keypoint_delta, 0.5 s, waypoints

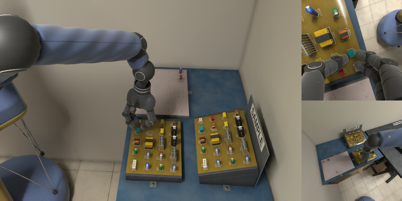R -44 870 825, -8 100 0, -90 -7 44, 15, tips 0 -19 177, 15 18 178, -15 18 178. Base. Camera 928, 0 67 74, 100 0 0

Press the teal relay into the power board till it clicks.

R499496499499500502499499502t500501500i500500500m500500500 B500500500
